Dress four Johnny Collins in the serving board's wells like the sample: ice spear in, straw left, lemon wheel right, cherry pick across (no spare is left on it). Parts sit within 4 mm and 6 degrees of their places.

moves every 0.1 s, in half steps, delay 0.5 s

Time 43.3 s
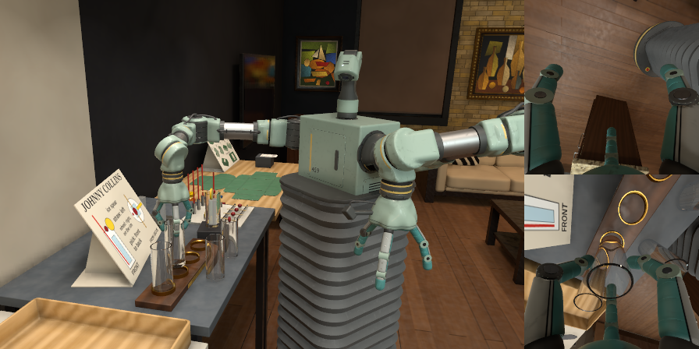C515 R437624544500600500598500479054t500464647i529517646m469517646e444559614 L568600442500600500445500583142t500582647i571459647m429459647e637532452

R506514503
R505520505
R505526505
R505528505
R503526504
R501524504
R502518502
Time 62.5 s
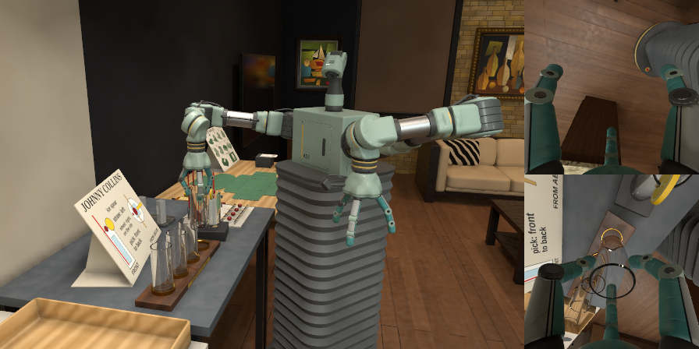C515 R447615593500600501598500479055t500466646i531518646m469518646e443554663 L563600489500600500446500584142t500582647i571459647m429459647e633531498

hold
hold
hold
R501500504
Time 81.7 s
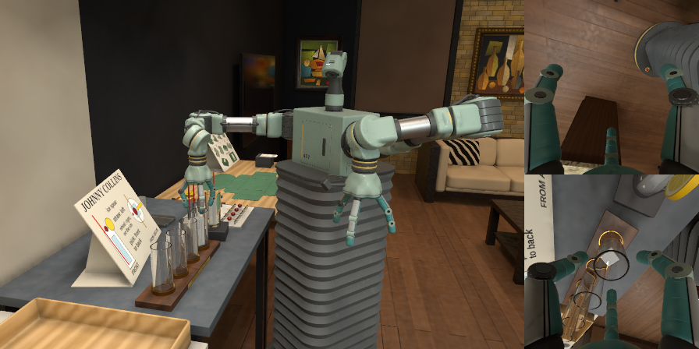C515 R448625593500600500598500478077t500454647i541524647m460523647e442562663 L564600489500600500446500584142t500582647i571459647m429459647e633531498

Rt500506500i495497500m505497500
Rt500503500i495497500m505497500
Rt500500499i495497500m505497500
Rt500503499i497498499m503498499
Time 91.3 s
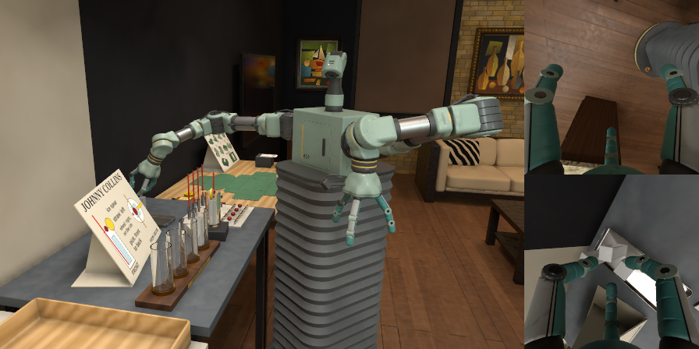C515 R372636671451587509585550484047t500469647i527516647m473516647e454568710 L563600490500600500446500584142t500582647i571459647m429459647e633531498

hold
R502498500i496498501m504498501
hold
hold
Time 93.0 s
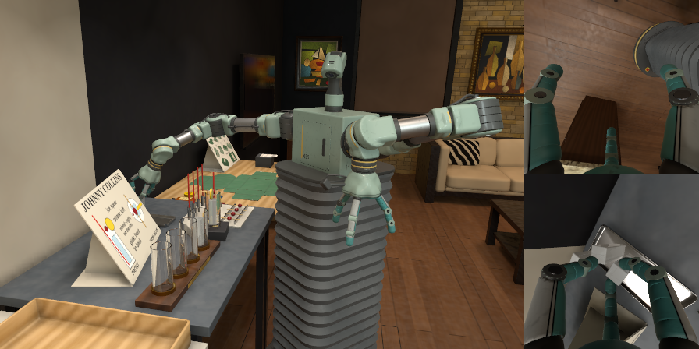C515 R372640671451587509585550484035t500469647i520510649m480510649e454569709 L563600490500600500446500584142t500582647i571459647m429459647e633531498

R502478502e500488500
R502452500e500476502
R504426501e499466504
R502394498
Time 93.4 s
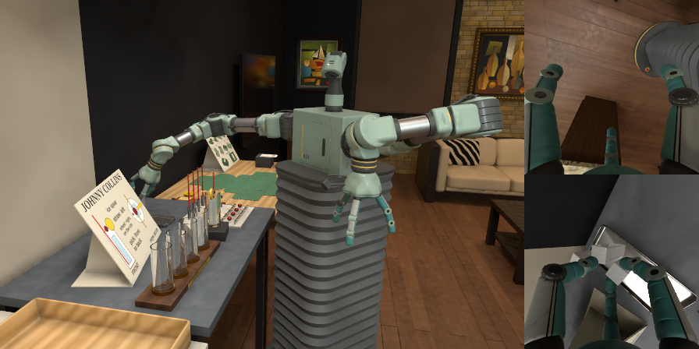C515 R372640671451587509585550484035t500469647i521510649m480509649e454569709 L563600490500600500446500584142t500582647i571459647m429459647e633531498

R506374497
R514370484
R526380467
R546402439
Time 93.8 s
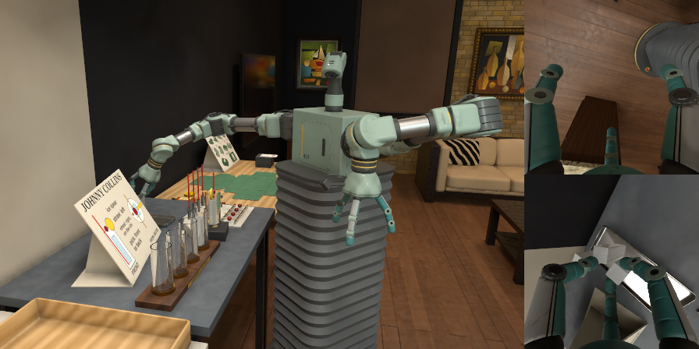C515 R372637671451587509585550484035t500469647i521511649m480510649e454566710 L563600490500600500446500584142t500582647i571459647m429459647e633531498

R564426411
R576444391
R584454380
R586460376e474466438
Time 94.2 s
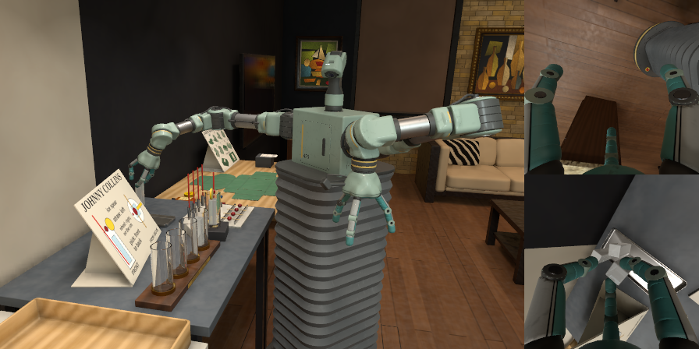C515 R373620670451587509585550484035t500469647i521511649m480510649e455559712 L563600490500600500446500584142t500582647i571459647m429459647e633531498

R589466374500502500500e471462426
R591472374
R591476374
R591478372
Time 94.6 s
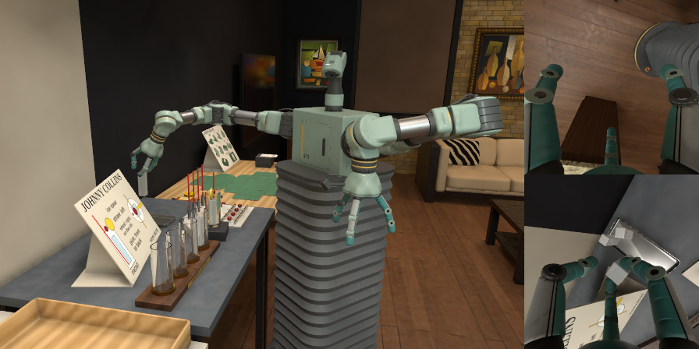C515 R382609658451587509585550484035t500469647i521511649m480510649e453555708 L563600490500600500446500584142t500582647i571459647m429459647e633531498

R591480372500502500500
R591482372
R591482372
R591482372
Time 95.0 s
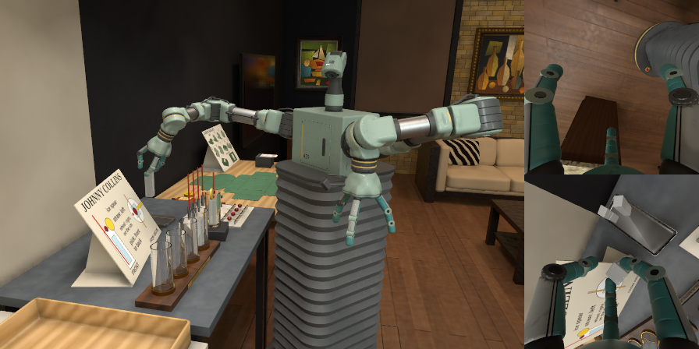C515 R394604639451586509585550484035t500469647i521511649m480510649e449550697 L563600489500600500446500584142t500582647i571459647m429459647e633531498

R591482372
R591482372
R591484372
R591484372
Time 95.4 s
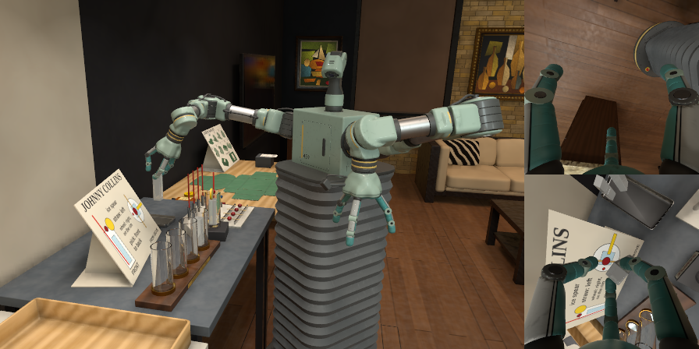C515 R407601619450586510585550483035t500469647i521511649m480510649e445545681 L563600489500600500446500584142t500582647i571459647m429459647e633531498

R591484374500502500500
R588486380
R583486388
R568490408
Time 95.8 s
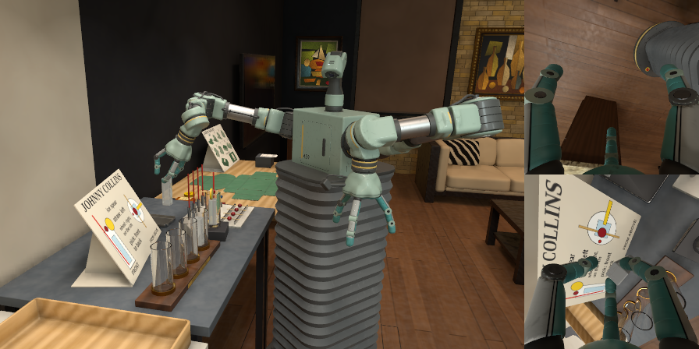C515 R420599600450586510585551483035t500469647i521511649m480510649e445542661 L564600489500600500446500584142t500582647i571459647m429459647e633531498

R551492432498500500500
R531494460
hold
hold
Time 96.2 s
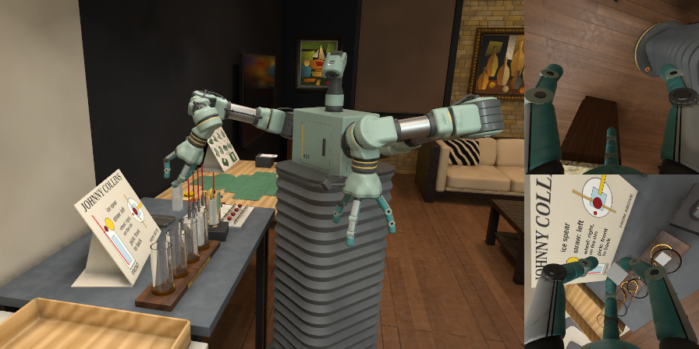C515 R433597580451586511584551482035t500469647i521511649m480510649e449539640 L564600489500600500446500584142t500582647i571459647m429459647e633531498

hold
hold
hold
hold
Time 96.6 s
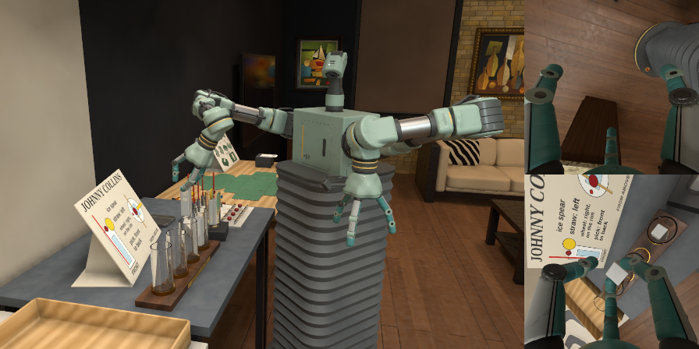C515 R441596569450586511584551482035t500469647i521511649m480510649e452539631 L564600489500600500446500584142t500582647i571459647m429459647e633531498

hold
hold
hold
hold
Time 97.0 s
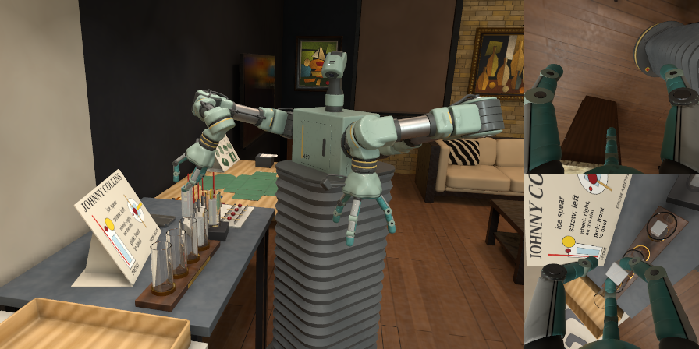C515 R441596569451586510584550482035t500469647i521511649m480510649e452539631 L564600489500600500446500584142t500582647i571459647m429459647e633531498

R499498506
R499498508
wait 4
R502504502
R502514502
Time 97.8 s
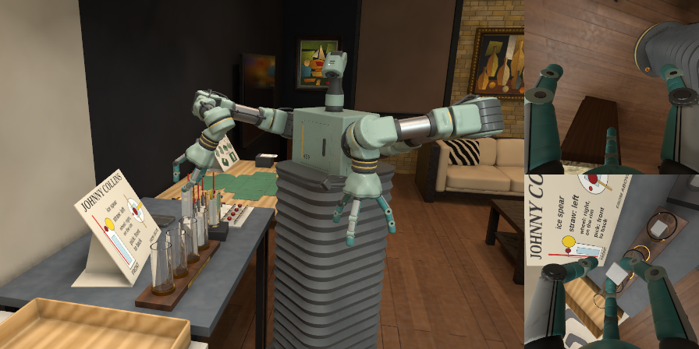C515 R441596569451586510584550482035t500469647i521511649m480510649e452539631 L564600489500600500446500584142t500582647i571459647m429459647e633531498

R502532500502500500500
R502552500502498502500e500524486
R502570500e498536484
R502584502
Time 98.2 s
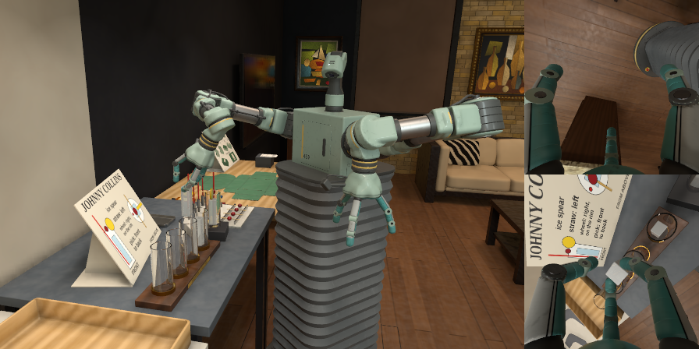C515 R441596569451586510584550482035t500469647i521511649m480510649e452539631 L564600489500600500446500584142t500582647i571459647m429459647e633531498

R501588504500500500500
R501584504e498544486
R499572504e500538486
R501558504e502528486
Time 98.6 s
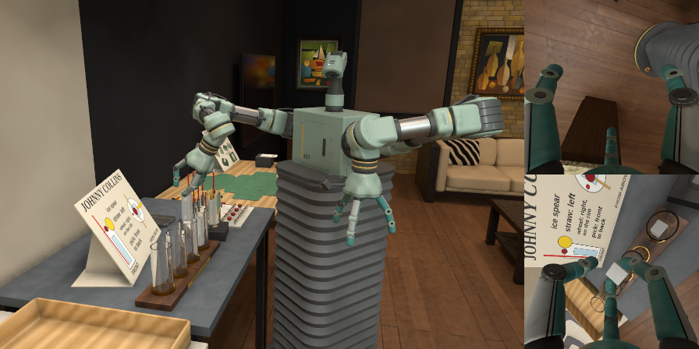C515 R441603569450586511584551483035t500469647i521511649m480510649e452542630 L564600489500600500446500584142t500582647i571459647m429459647e633531498

R502540502
R502526502
hold
hold
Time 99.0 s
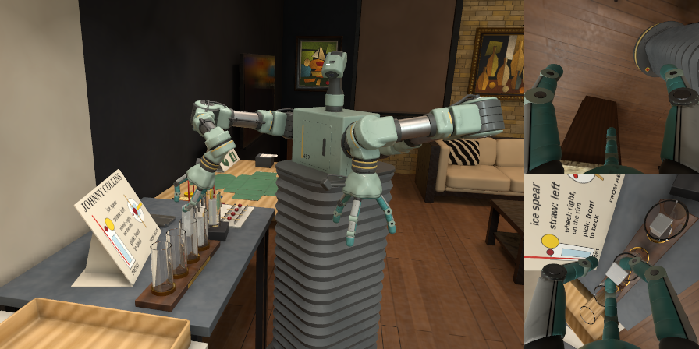C515 R441616569450586511584551483035t500469647i521511649m480510649e451549628 L563600489500600500446500584142t500582647i571459647m429459647e633531498

R501500504
hold
hold
hold
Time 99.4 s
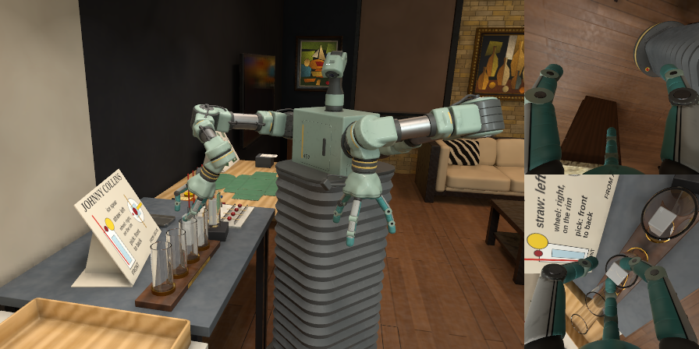C515 R441622569450586511584551483035t500469647i521511649m480510649e451552627 L564600489500600500446500584142t500582647i571459647m429459647e633531498

Ri505503500m496503500
Ri504502499m496502499
hold
Ri503502499m496502499
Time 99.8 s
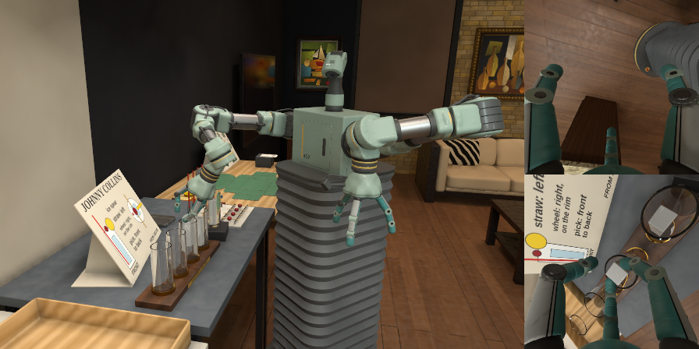C515 R441622569450586511584551483035t500469647i521511649m480510649e451552627 L564600489500600500446500584142t500582647i571459647m429459647e633531498

Ri503503499m497503499
Ri503503499m497503499
Ri503503499m497503499
Ri503502499m496503499
hold
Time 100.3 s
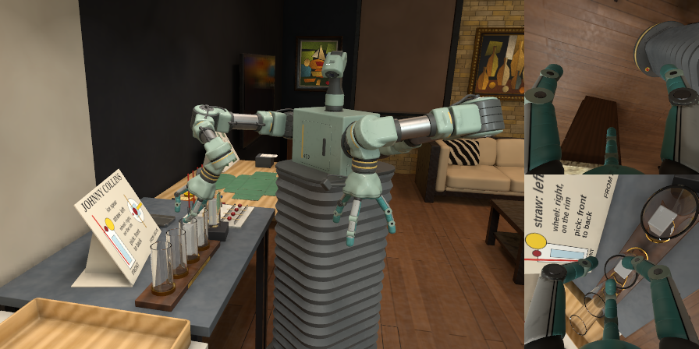C515 R441622569450586511584551483040t500469647i524512649m477511648e451552628 L564600489500600500446500584142t500582647i571459647m429459647e633531498

Ri503502499
Ri504503499m499501500
Ri505503499
Ri501501500
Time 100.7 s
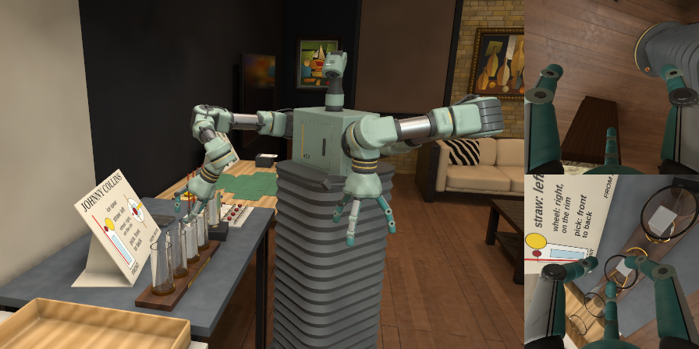C515 R441622569450586511584551483046t500469647i527515647m474515647e451552628 L564600489500600500446500584142t500582647i571459647m429459647e633531498

Ri500500501
Ri497499501m502499500
R499490506i496498500
R495484511t500502499i498499499m503499499
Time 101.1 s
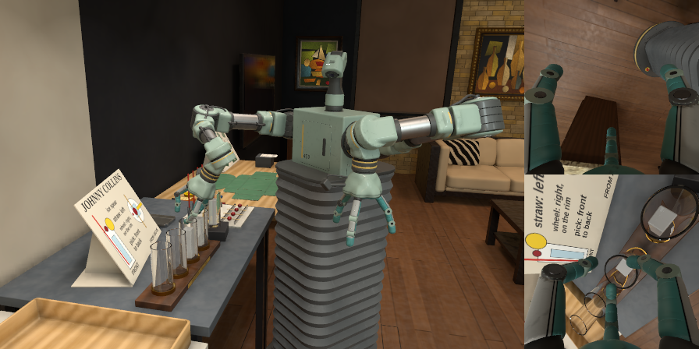C515 R441622569450586511584551483050t500469647i530517646m471516646e451552628 L564600489500600500446500584142t500582647i571459647m429459647e633531498

R480474530500496500500t500499500i497498500m501500500
R463470550500494500500t500499500
R442470579500490500500
R427476602500488500500
R414480618498486500500
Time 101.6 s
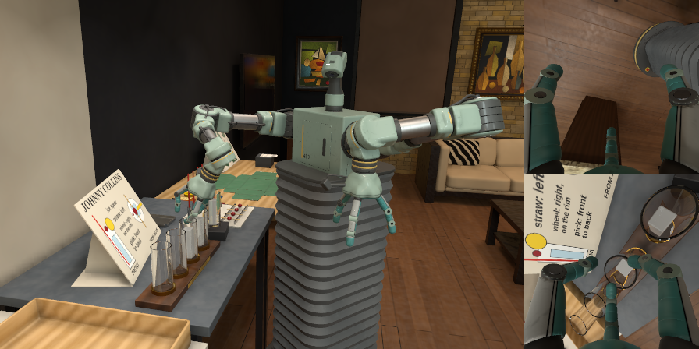C515 R441621569450586511584551483048t500469646i529517646m473516646e451551628 L564600489500600500446500584142t500582647i571459647m429459647e633531498

R409484626498484500500
R407486627500484500500
R407486627500484500500
R407486625500484500500
